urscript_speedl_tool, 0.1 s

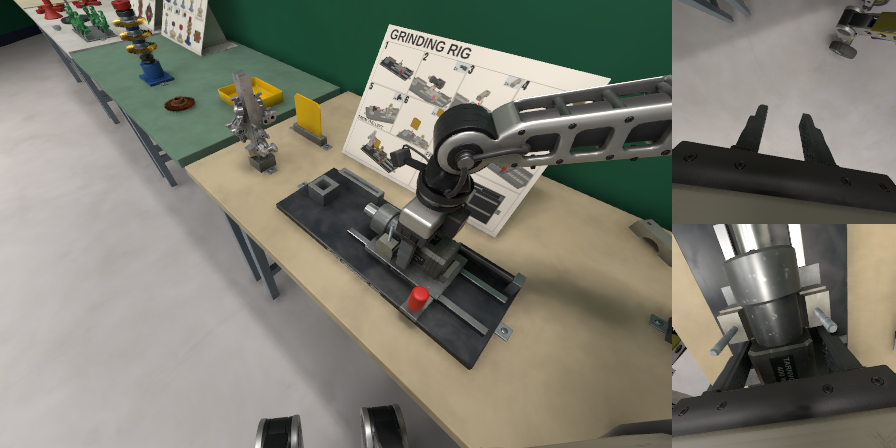R 141 379 269, -1 100 1, 70 -1 71, 76. L -438 180 203, 0 100 0, 27 0 -96, 40. Base. Head -5 50. Camera 439, 0 77 64, 100 0 0

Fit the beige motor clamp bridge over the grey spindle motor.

speedl(in_tool([-0.004, 0.002, -0.112, 0.00, 0.00, 0.00]), a=5) # right
rq_move(79) # right
speedl(in_tool([0.000, 0.000, 0.000, 0.00, 0.00, 0.00]), a=5) # left
rq_move(162) # left
set_base([0.000, 0.000, 0.00])
set_head([0.00, 0.00])
